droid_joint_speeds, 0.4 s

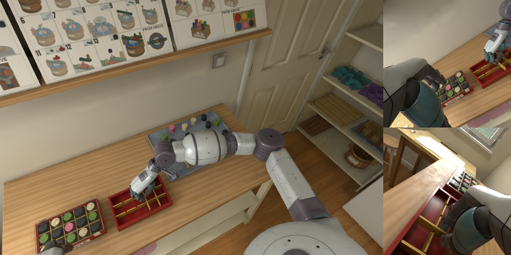R joints 121 21 -87 95 102 -54 -24, 679 195 58, 1 7 -100, -5 100 7, 0, tips 21 47 152, 33 67 154, 9 66 154. L joints 98 115 -27 132 108 -76 30, 425 450 331, 0 -1 -100, -100 -1 0, 119, tips 21 14 152, 30 -130 154, 6 -130 154. Torso joints 322. Base. Camera 199 222 1024, 58 -32 -75, -47 -88 1

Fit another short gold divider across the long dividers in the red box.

[-0.01, 0.00, -0.04, 0.00, 0.00, 0.04, -0.02, 1.00, 0.000, 0.000, 0.000, 0.000, 0.000, 0.000, 0.000, 0.000, 0.000, 0.00, 0.00, -0.01, 0.00, 0.00, 0.01, 0.00, 0.00, 0.000, 0.000, 0.000, 0.000, 0.000, 0.000, 0.000, 0.000, 0.000, 0.003, 0.000, 0.000, 0.000]
